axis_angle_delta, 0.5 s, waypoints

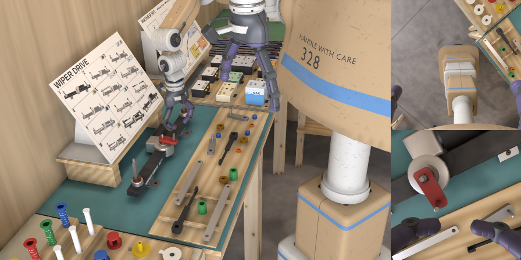R 205 -530 114, -1 0 -100, -98 -18 1, 31, tips 0 -24 130, 0 24 131. L 346 21 527, 0 0 -100, 0 -100 0, 126, tips 0 75 146, 0 -74 147. Base. Camera 802 607 915, -42 -73 -54, -84 54 -7

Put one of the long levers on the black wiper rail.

right position: -6.3 4.0 -5.0; rotation: -0.01 -0.01 -1.00 39.8; gripper: 3.2; thumb: 0.0 0.0 0.0; index: 0.0 0.0 0.0
left position: 0.1 0.0 0.0; rotation: -0.60 -0.80 -0.05 0.1
base: 0.0 0.0 0.0
